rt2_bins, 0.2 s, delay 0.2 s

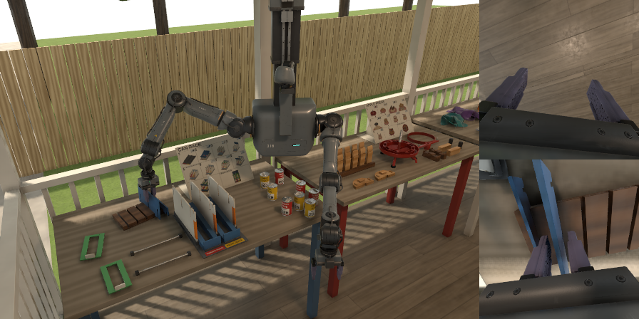R 240 -702 891, 4 -5 -100, 65 -76 7, 28. L 675 126 775, 0 0 -100, 0 100 0, 94. Base. Camera 1784 -166 1872, -89 -4 -44, -2 100 -4

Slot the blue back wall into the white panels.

0 128 128 127 128 128 128 254 128 128 128 128 128 128 0 128 128 128
